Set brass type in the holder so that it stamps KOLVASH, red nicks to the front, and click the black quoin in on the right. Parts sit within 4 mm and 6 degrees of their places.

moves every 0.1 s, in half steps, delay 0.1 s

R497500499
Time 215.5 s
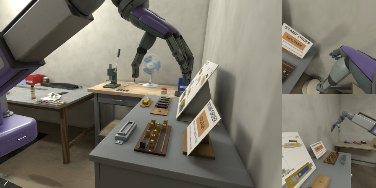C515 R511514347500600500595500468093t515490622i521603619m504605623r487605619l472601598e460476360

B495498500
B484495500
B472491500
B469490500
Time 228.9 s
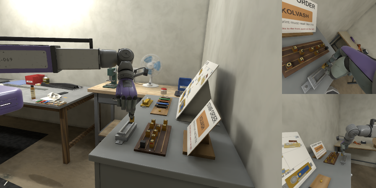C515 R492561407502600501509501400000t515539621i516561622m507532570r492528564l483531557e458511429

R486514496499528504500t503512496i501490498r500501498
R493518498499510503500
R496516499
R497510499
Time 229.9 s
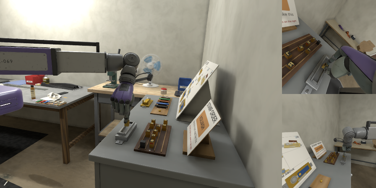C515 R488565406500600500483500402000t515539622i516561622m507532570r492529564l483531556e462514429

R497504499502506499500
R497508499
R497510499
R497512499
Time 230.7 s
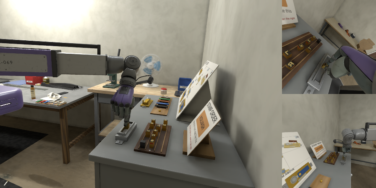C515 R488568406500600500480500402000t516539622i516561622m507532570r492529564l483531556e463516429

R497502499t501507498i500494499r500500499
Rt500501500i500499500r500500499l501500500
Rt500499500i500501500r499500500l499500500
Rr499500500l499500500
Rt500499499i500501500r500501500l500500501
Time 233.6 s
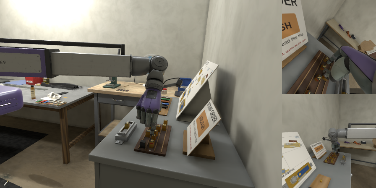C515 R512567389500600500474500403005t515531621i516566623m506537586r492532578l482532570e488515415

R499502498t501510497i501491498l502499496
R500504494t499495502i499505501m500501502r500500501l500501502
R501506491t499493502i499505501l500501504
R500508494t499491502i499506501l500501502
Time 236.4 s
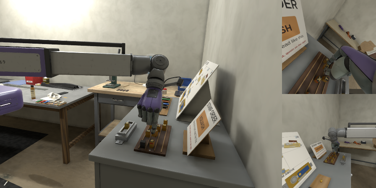C515 R513564389500600500475500403000t515537621i516563622m507531573r492528566l483530558e489514414

R477486525500456500500
R465498539500432500500m500501498r500501497l501500499
R455500549500414500500
R449500555500404500500
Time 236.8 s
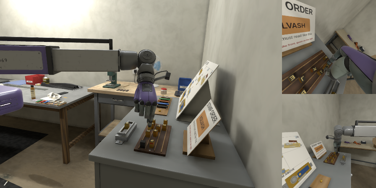C515 R508562395499600500512500401000t515537621i516563622m507532570r492529565l483531557e477511418

R450500557499402498500
R452500557501400497500
R452500557502402499500
R454498552502410499500
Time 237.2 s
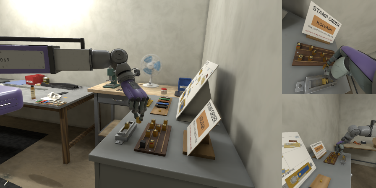C515 R498562407499600499574500432000t515537621i516563622m507533570r492529564l483531556e451511420

R460498543502424499500
R474498528502448499500
R486500513504474499500
R495502504504490499500
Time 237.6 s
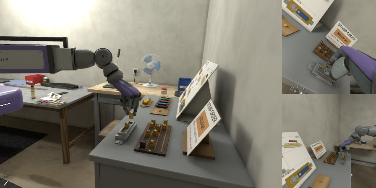C515 R492561415500600499596500473000t515537621i516563622m507533570r492529564l483531556e437511416

hold
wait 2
R496500499500500500500
hold
hold
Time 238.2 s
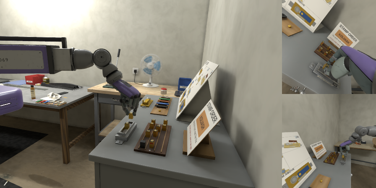C515 R492562415500600500597500475000t515537621i516563622m507533570r492529564l483531556e436511415

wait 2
R497502499
R497504499
R496508499
R496510499
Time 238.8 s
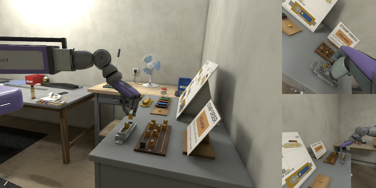C515 R492562415500600500597500475000t515537621i516563622m507533570r492529564l483531556e436512415

R497512499
R497512499
R497512499
R498510501
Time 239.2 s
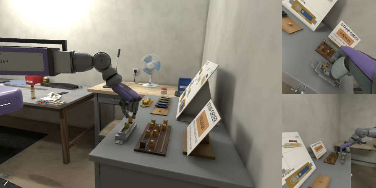C515 R491565415500600500597500475000t515537621i516563622m507533570r492529564l483531556e436514415

R499510503
R499510503
R498510501
hold
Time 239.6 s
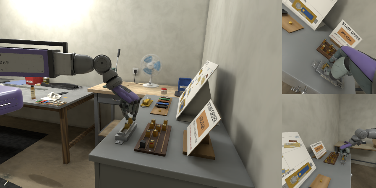C515 R492567416500600500597500475000t515537621i516563622m507533570r492529564l483531556e437516415

R497502499
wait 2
R497502499t501509497i501492499l500500501
Rt500504499i500497500r500500499l500500501
Rt500499500i500501500r500500501l501500500
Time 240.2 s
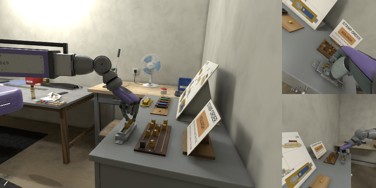C515 R492568416500600500597500475000t515537621i516563622m507533570r492529564l483530556e437517415

Rr500500501l501500500
Rt500499500i500501500r500500499
Rr500500499
Rt500498499i499503500
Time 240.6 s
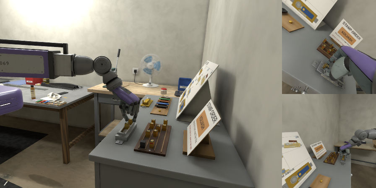C515 R492568416500600500597500475000t515535622i516564622m507533570r492529565l483530556e437517415

R497498499t500492500i499506501m500500503r500500503l500500502
R497486499t500488500i499509501m500501510r499500503l500500505
R498476501i500506500m500501507r499501509l499501510
R505476502t500495500i500502500m499503510l499501507
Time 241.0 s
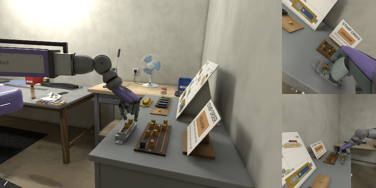C515 R492567415500600500597500475012t515526622i515572623m507533576r492529568l483530559e437516415

R516482503500498500500t500502500i500496500m499503510r499502509l499502510
R541490507t501508499i501491499m500502507r500502504l500501506
R563496510t500502500i500498500m500501504r500501503l500501505
R581500515i500499500
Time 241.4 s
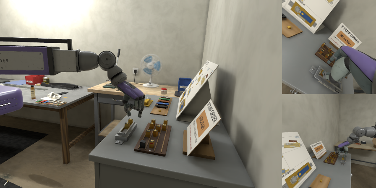C515 R498563417499600500597501476009t515528621i515567623m506536586r491531577l482532569e441513416

R585500515499498498500t500502500i500496500m500500499r500500499l501500500
R588500516t500500501i500499500m500501500r499500500l501501500
R585500515501498497500t500501500i500498500
R572504513i500502500m500500501
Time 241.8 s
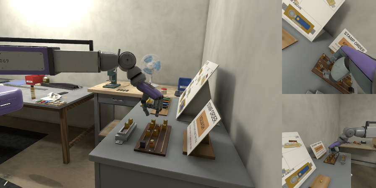C515 R516564420499600500597500477008t515528622i515566623m506536586r491531578l482532570e459513419

R556510508499498498500l500500501
R532514506r501500499
R513514502
R500508500502500499500
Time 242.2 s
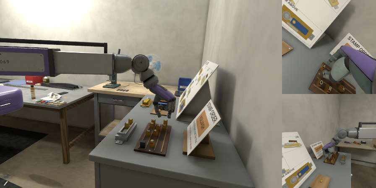C515 R527566422500600499598500478009t515528622i515567623m506536587r491531578l482532570e471514421

hold
hold
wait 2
R500500500
R503502501500502500500
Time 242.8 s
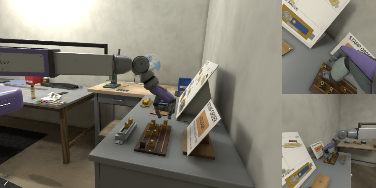C515 R527567422500600500598500478009t515528622i515567623m506536587r492531578l482532571e472515421

R505506502500504500500
R503508501
R500510500
R497510499
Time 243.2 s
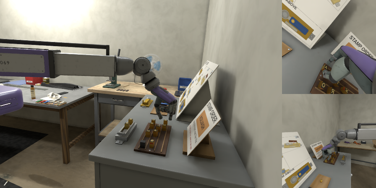C515 R528568423500600500597500477009t515528622i515567623m506536587r492531578l482532571e473516422

R497512499
R497508499
R497504499
R497502499t500503500i500496499
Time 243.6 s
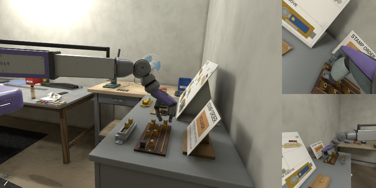C515 R528570423500600500597500477009t515528622i515567623m506536587r492531578l482532571e473518422

R497502499t500504500i501494499
Rt500504500i500497499
R497500499t500504500i500501500
Rt500504500
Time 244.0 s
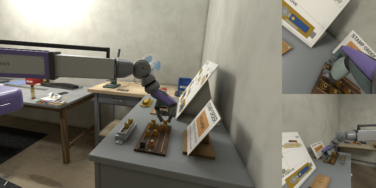C515 R528571423500600500597500476003t515532622i516563622m506536587r492531578l482532571e473519422

Ri500499500
Rt500502499i500503500l501500500
Rt500506498i500498500m500499497r500499497l501500498
Rt501510496i501493499m500498496r500499496l502499496
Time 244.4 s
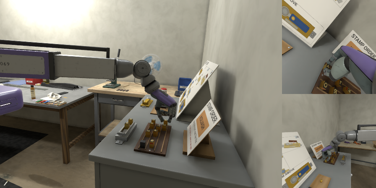C515 R528571423500600500597500477001t515535621i516565622m506536587r492531578l482532570e473519422

Rm500498496r500499496
Rt501509497i501491498m500498496r500499496l502499496
Ri501491498m500498496r500499496l501499496
Rm500499496r500499496l501499496
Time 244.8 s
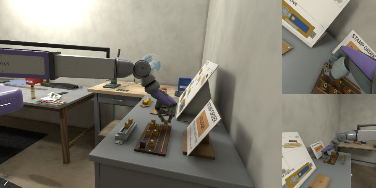C515 R528571423500600500597500477000t515537620i516564622m506534582r492530574l483531565e473519422

R497496499m500499496r500499496l501499496
R497482499m500499496r500499496l501500496
R496468499m500499496r500499496
R495456498m500499496r500499496
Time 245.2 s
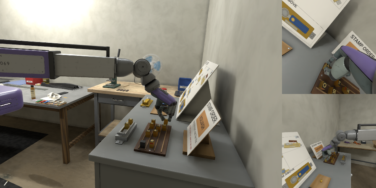C515 R528569423500600500597500477000t515537621i516564622m507532577r492529569l484530560e473518422

R490456497m500499496r500499496l500501498
R471470489
R447488482m500500497
R420498470r499501498
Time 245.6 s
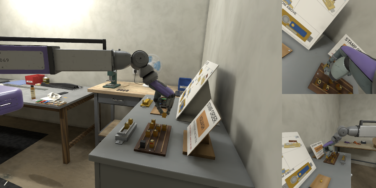C515 R524562421500600500597500476000t515537621i516564622m507531573r492528566l483531557e471511421

R402498466
R392498463m500501498r500501498
R394500462500502500500
R404500465
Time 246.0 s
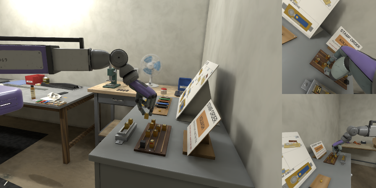C515 R505561415500600500597500476000t515537621i516564622m507532570r492529565l483531557e452511415

R418500471
R445500481
R471502491
R490502497
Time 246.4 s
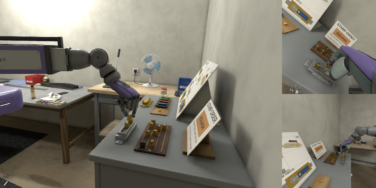C515 R490561409501600500597499476000t515537621i516564622m507533570r492529565l483531557e435511410

hold
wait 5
R497500499499500498500
R496502499498500494500
R496506499
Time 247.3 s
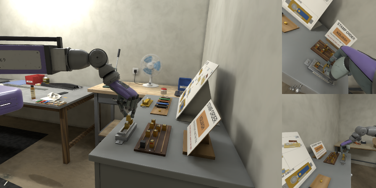C515 R490562409500600500597500476000t515537621i516564622m507533570r492529565l483531557e434512410

R497510499
R497512499
R497512499
R498510501
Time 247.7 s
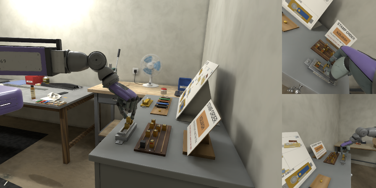C515 R490564409502600499597498476000t515537621i516564622m507533570r492529565l483531557e433514410

R497510499
R497510499
R497512497
R497512497
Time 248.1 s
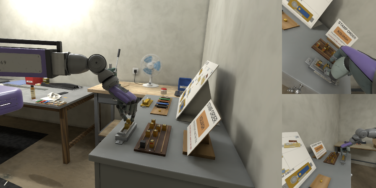C515 R490566409502600499597498476000t515537621i516564622m507533570r492529565l483531557e433516410

R497510497
hold
hold
hold
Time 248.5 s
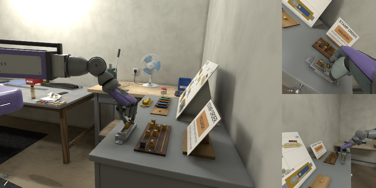C515 R490568409502600499597498476000t515537621i516564622m507533570r492529565l483531557e433517410

R497502499t500505499i501493499
Rt500502500i500498500r500500499
Rt500500499i500501500r500500501
Rt500500499r499500500
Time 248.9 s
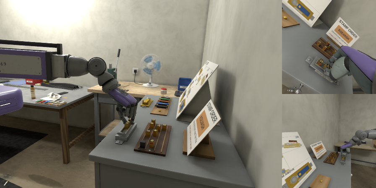C515 R490568409502600499597498476000t515536621i516564622m507533570r493529565l483531557e433517410

Rt500500499i500501500r500500499
Rt500499500i500501500r500500499
Rt500497500i500504500
R497498499t500489500i500508500m500500503r500500503l500500502
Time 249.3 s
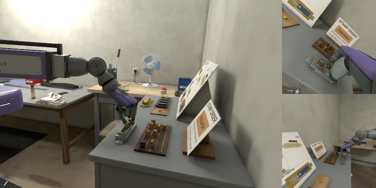C515 R490568409502600499597498476000t515535621i515565623m507533570r493529565l483531557e433517410

R497486499t500489501i500508500m500501510r500499505l499500509
R497476499499502498500m500501507r499502509l499500506
R502476499499510498500t500496501m500502510r499502507l500500506
R509482501500520500500t500503500i499500500m499503510r499503507l500502508
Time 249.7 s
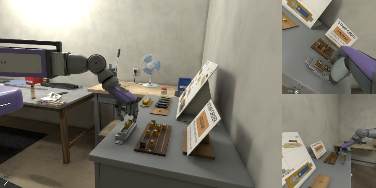C515 R490565409503600499597497474014t515524622i516574623m507533578r492529572l482531564e433516410

R526490502499544503500t500506500i499496500
R540496501497568503500t500505500i500492500
R553500501497584503500t500503500i500497500m500501501
R557500500497592503500i500496500
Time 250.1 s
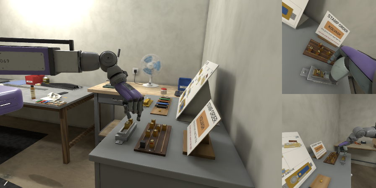C515 R496564409501600498581498441009t515529622i515569623m506536587r491532578l482532570e442513418

R559500499497596503500t500501500i500497500
R559498501499598504500t500506498i501492499m500499497r500499497l501500498
R559498501499598504500t500499500i500498500m501500500r500500499l501500500
R557500500499596504500t500499501m500500501l500500501
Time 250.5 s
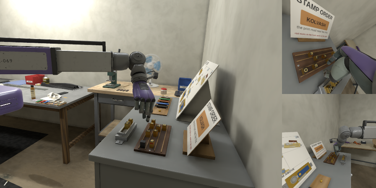C515 R509564409497600499526500403003t515532621i516563622m506536585r491531577l482532569e468513430

R548506498501582504500r500500501
R537510498501566504500
R521514499501540504500i500501500
R508514499501516502500
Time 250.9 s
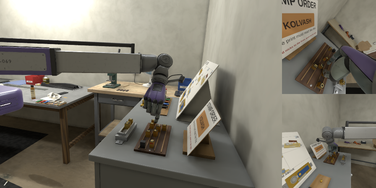C515 R518565410494600501472500404006t515530622i515565623m506536587r491532579l482532571e496513432

hold
hold
hold
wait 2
R499502496500502500500
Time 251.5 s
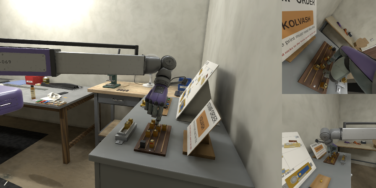C515 R519567410494600502469500405006t515529622i515565623m506536587r491532579l482532571e500515432

R502504493500504500500
R503504490500506500500
R503506490
R500508494
